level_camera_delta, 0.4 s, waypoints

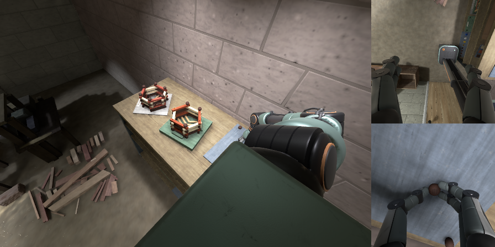R 372 789 465, -4 99 -13, -96 0 29, 17, tips 0 -17 145, 12 18 147, -12 17 146. L -481 241 -94, 0 100 0, 71 0 71, 126, tips 0 75 145, 12 -74 147, -12 -74 147. Base. Head -45 50. Camera 1683, 0 77 64, 100 0 0

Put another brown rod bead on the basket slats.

R500490501499500500484t500509497i500491497m500494497 L499500500500500500500 B500500500 E501500
